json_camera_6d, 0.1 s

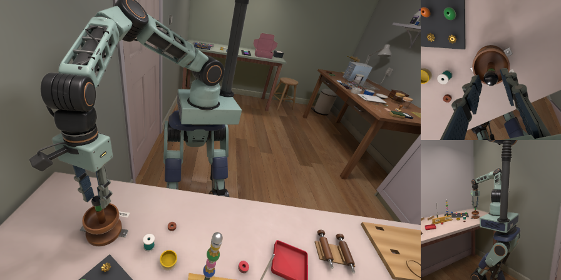R -292 143 548, -13 82 55, -95 -27 19, 39. Base. Camera 1389, 13 -82 -55
{"arm": {"position": [-0.292, 0.143, 0.548], "rotation": [-0.301, 0.500, -0.812, -0.945, -0.269, 0.185], "gripper": 0.039}, "base": [0.000, 0.000, 0.000]}

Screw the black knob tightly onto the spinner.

{"arm": {"position": [-0.292, 0.144, 0.548], "rotation": [-0.193, 0.527, -0.828, -0.974, -0.208, 0.095], "gripper": 0.019}, "base": [0.000, 0.000, 0.000]}
